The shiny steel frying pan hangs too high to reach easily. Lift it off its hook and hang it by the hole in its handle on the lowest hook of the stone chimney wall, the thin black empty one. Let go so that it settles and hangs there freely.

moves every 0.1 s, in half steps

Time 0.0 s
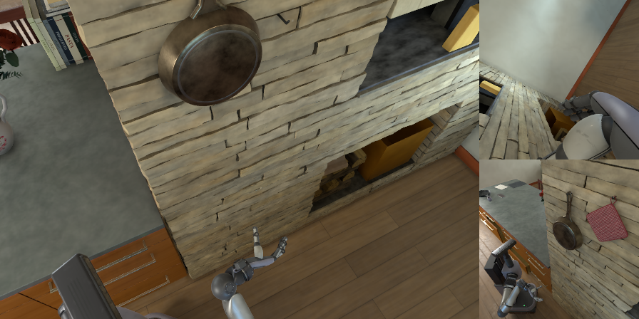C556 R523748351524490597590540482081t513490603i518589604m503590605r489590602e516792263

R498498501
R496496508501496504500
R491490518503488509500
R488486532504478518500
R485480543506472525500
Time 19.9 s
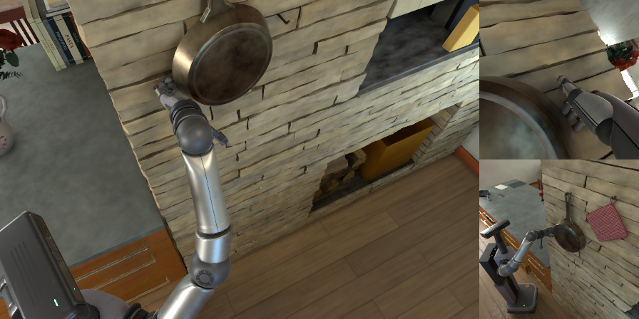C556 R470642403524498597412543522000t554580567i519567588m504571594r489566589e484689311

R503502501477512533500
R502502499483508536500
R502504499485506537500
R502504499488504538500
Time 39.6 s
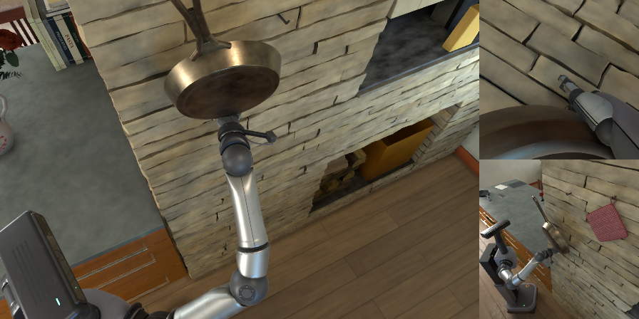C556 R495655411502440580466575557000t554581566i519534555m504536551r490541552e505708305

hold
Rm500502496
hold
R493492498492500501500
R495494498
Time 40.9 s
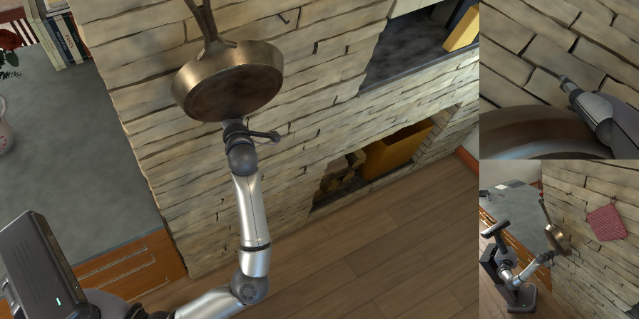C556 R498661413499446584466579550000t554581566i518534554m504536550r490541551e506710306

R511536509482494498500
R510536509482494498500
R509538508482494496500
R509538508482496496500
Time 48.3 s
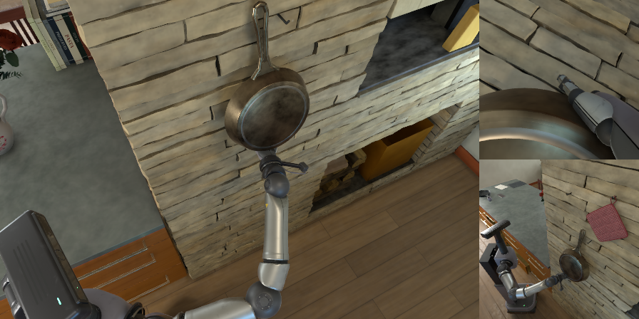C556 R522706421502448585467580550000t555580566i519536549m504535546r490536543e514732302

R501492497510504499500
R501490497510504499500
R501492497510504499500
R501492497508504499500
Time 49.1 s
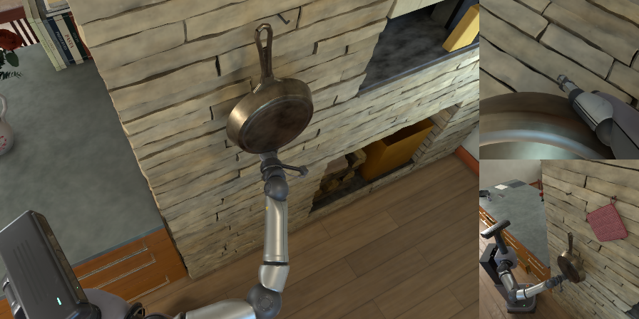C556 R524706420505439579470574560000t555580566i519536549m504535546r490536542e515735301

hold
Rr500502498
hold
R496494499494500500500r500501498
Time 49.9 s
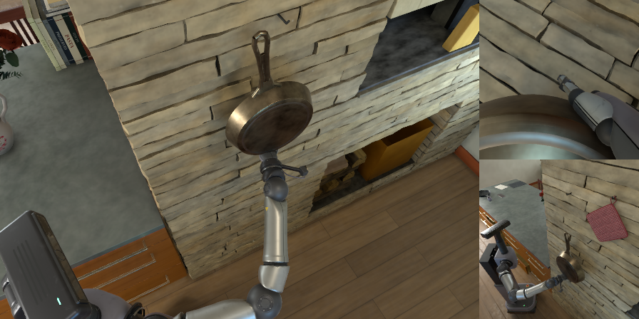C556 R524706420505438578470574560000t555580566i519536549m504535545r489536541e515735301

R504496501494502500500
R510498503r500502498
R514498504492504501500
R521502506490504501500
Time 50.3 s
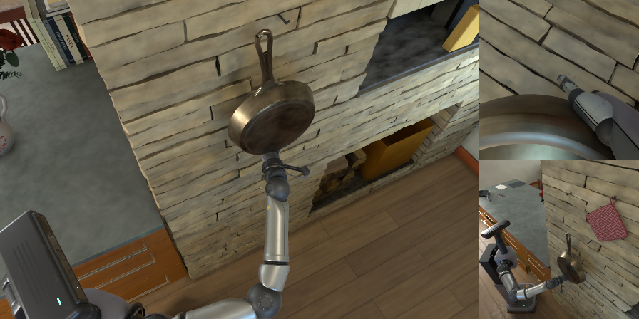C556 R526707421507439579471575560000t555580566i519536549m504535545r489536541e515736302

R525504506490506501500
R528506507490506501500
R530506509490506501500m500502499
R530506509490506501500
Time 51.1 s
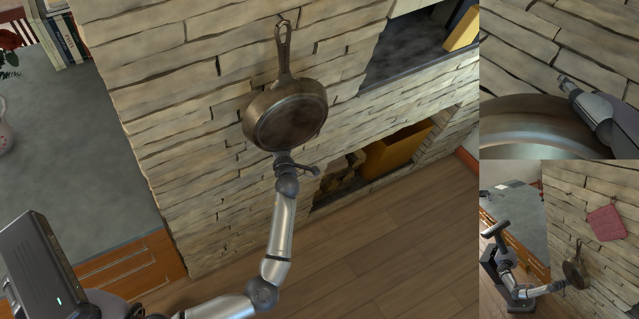C556 R537711424513445582474578556000t555580566i519536549m504536546r489536541e513735306

R530506507490506501500
R525506506490506501500
R523502505
R516500503492504501500
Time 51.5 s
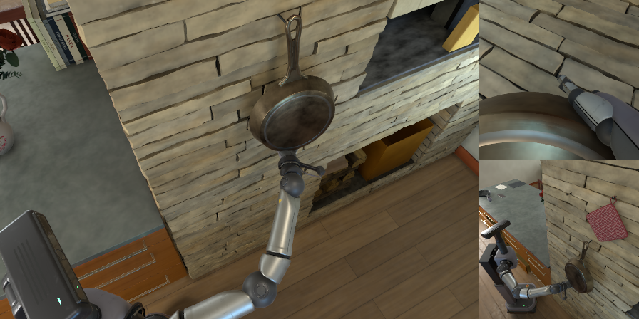C556 R542713425516448584475580554000t555580566i519536549m504536546r489536542e512735308

R511498502
hold
hold
hold
R495492498498502501500
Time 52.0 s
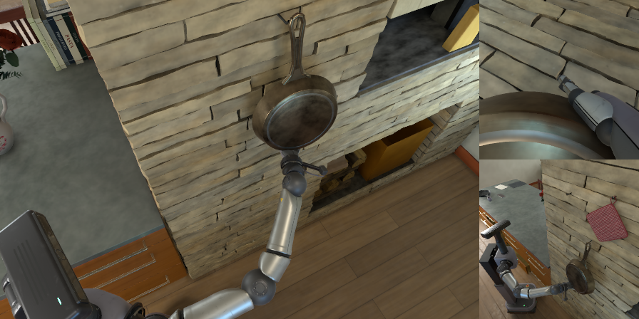C556 R544714426516449584475581554000t555580566i519536549m504536546r489536542e512735310

hold
hold
hold
R494490496
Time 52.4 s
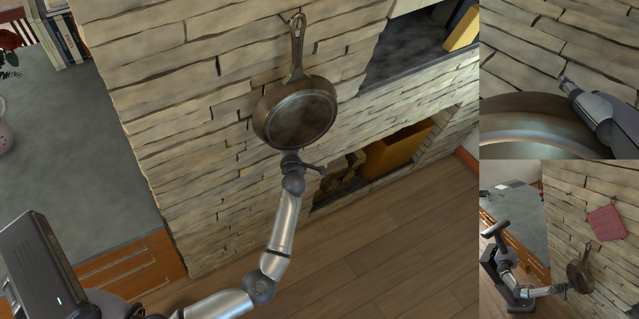C556 R544714426517449584476581554000t555580566i519536549m504536546r489536542e512734310

R491490492
R486490490
R482490489
R480490490
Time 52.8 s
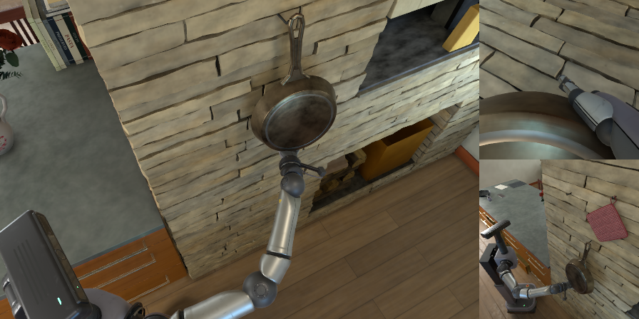C556 R543714425517449584476581554000t555580566i519536549m504536546r489536542e512734308

R476490491
R478492497
R479492501
R480490509
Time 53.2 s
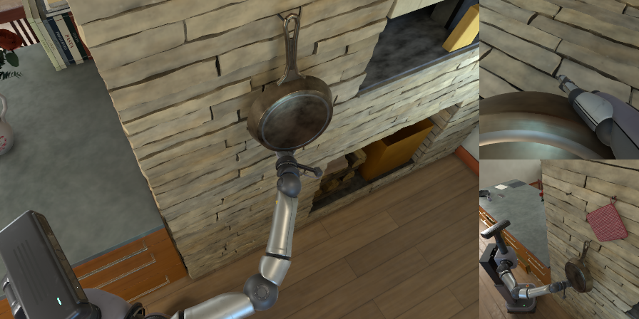C556 R540713425517449584476581554000t555580566i519536549m504536546r489536542e513734307

R480492515
R481492519
R482494521
R482496521
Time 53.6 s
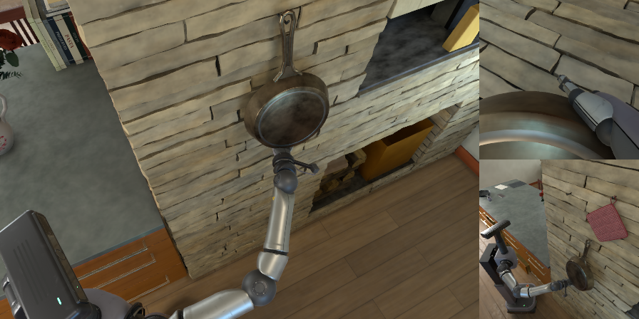C556 R538714428517449584476581554000t555580566i519536549m504536546r489536542e512733309

R484500520
R486506515
R489510510
R493514504
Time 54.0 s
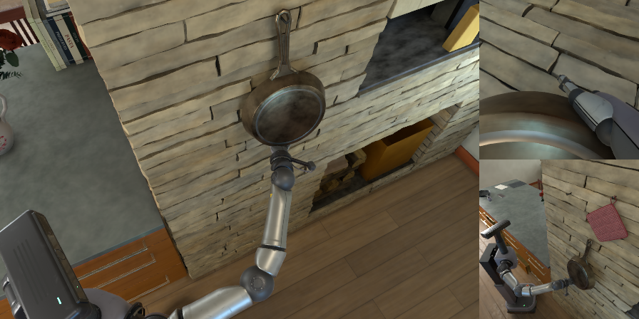C556 R536716431517449584476581554000t555580566i519536549m504536546r489536542e511734312

R494516500
R495512498
R495508498
hold
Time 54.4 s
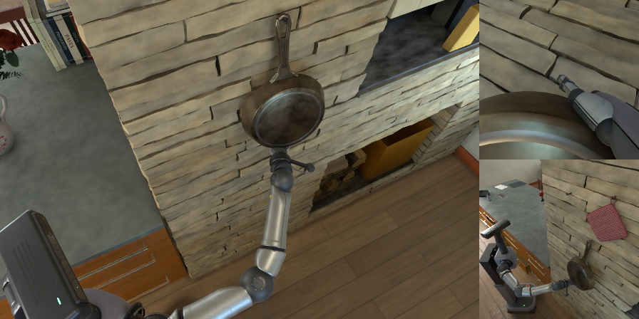C556 R536718431517449584476581554000t555580566i519536549m504536546r489536542e511735312

R495502498
hold
hold
hold
R499504496501498497500i500500501m500500501r500500501
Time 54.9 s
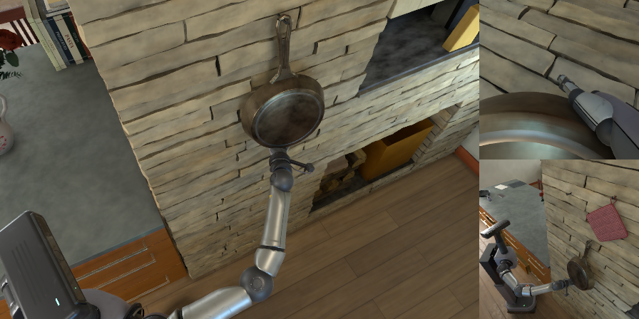C556 R536718431518450585475581553000t555580566i519536549m504536546r489536542e511735312

Ri500503517m500501519r501498518
R497506497i500520534m500516539r501511538
R497502497502500499500i501528534m500534544r500527543
Rr499535531
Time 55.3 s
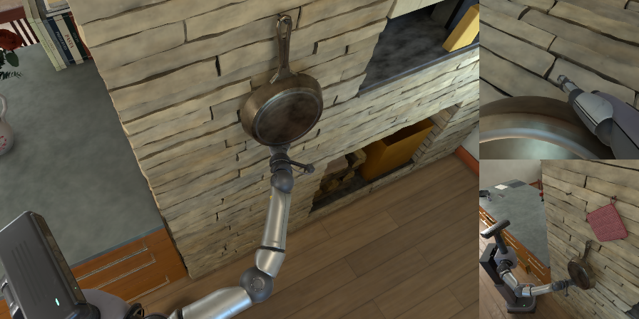C556 R536719431517449584476581554000t554580567i518549580m504546581r490541576e511736312

Ri501515508r498532514
Ri500509503m500510502r499514504
Ri500510502r499502500
Ri501509501r500496499
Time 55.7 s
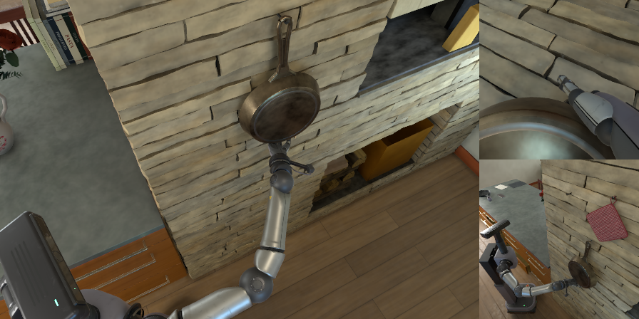C556 R536719431517448584476580554000t554580567i519566589m504570593r489569590e511736312

R497500499i501507500
R497500499
R497502497i500501499
R497500499499498498500i500499499
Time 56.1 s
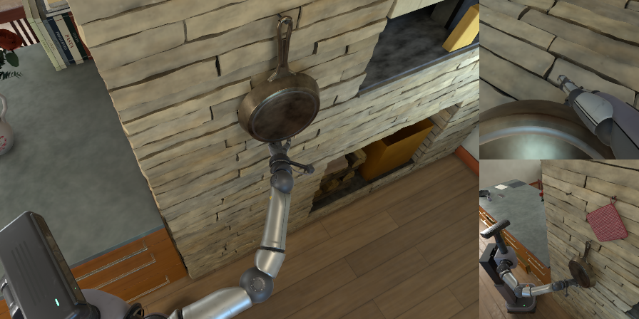C556 R536720431517448584476580554000t554580567i520573589m504570593r489566589e511736312

R496500499499492496500i500497499
R491498499499488496500i500497499
R487498498498484494500i500496499
R480498498498482494500i500496500
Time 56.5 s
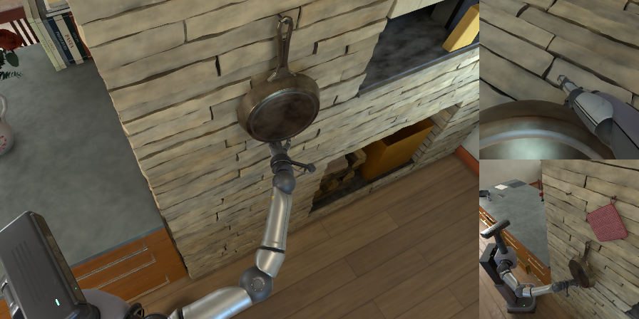C556 R535720431512449585474581552000t554580567i520570588m504570593r489566589e510738313

R476498498498482494500
R474496498498482494500i500497500
R472496497498482494500
R472496499498482494500
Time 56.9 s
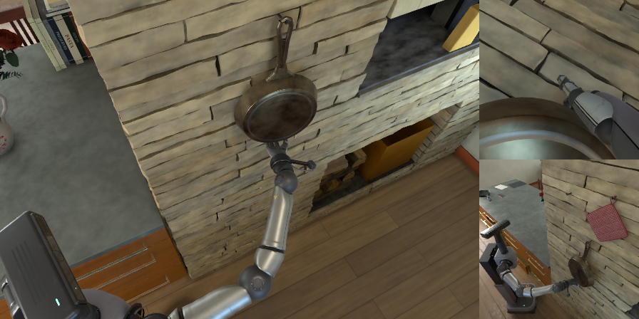C556 R532720431502450586472583549000t554580567i520568588m504570593r489566589e510739314

R472498499498482494500
R475498500498482494500
R479500501498482494500
R484502501497482492500
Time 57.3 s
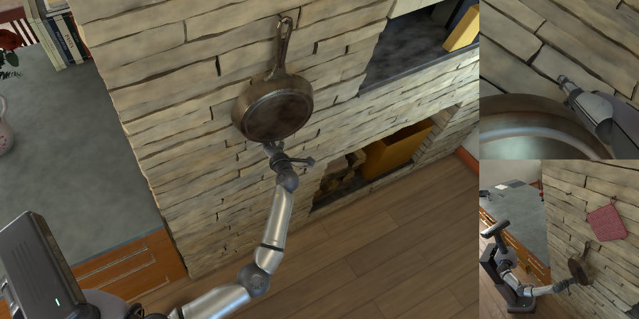C556 R528720432492451587470584545000t554580567i520567588m504570593r489566589e509739316

R488504502497484492500
R491508503495486491500
R494514502494490489500
R496522499492492490500
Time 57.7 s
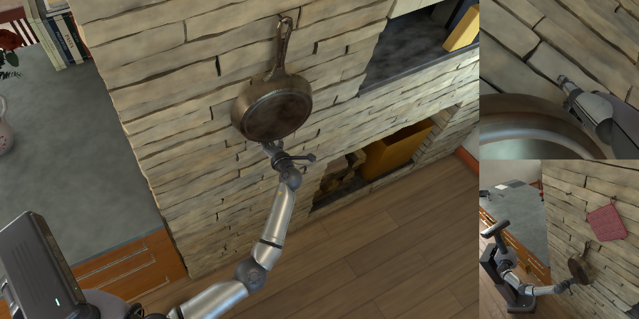C556 R527722432483453587470586541000t554580567i520567588m504570593r489566589e507739319

R498528494494494489500i500501500
R504534482495494491500
R513540464497496492500
R525544443
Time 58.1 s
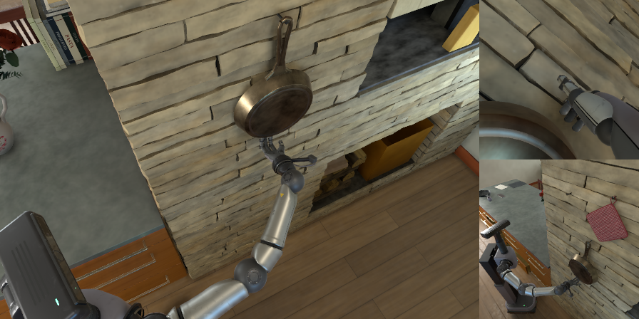C556 R527727431478457587473589537000t554581567i520567588m504570593r489566589e508740318

R534544425501500497500
R541540410504500499500
R545538398
R540530408
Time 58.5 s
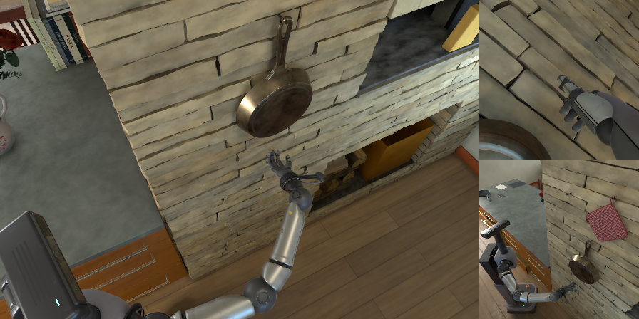C556 R533734418478456587474589538000t554581567i520567588m504570593r489566589e514745305

R527518436502500499500
hold
hold
hold
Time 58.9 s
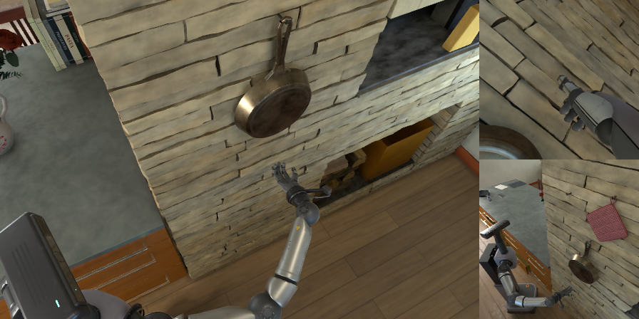C556 R537737410478455587474588539000t554581567i520567588m504570593r489566589e516747298

hold
hold
hold
hold
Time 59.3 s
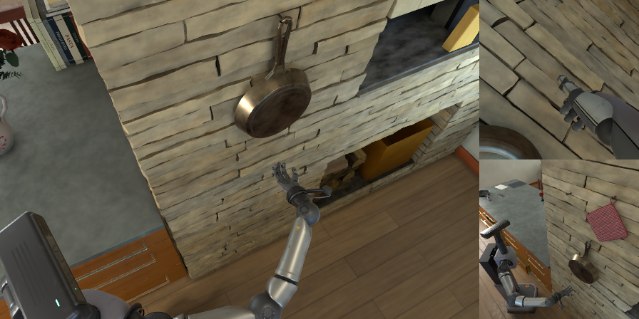C556 R537737410478455587474588539000t554581567i520567588m504570593r489566589e516747298

R499500503
R501500502
hold
hold
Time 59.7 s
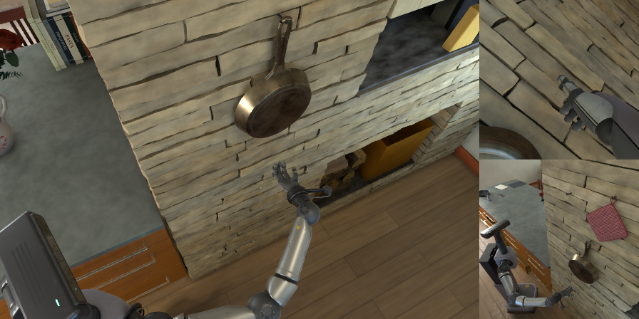C556 R538737411478455587474588539000t554581567i520567588m504570593r489566589e516747299

hold
hold
hold
hold
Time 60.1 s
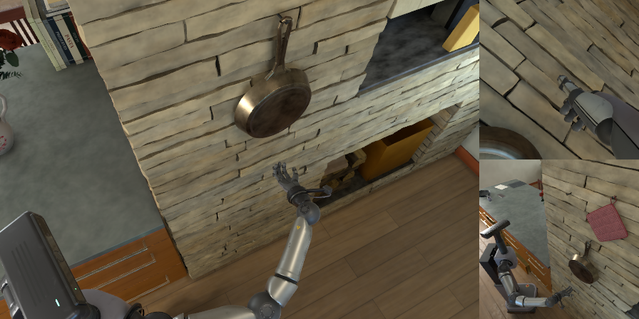C556 R538737411478455587474588539000t554581567i520567588m504570593r489566589e516747299

hold
hold
hold
hold
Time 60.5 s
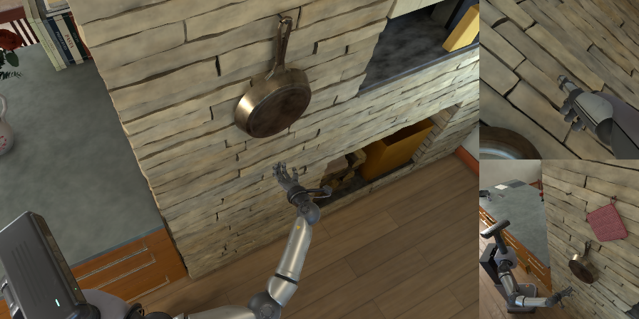C556 R538737411478455587474588539000t554581567i520567588m504570593r489566589e516747299

done
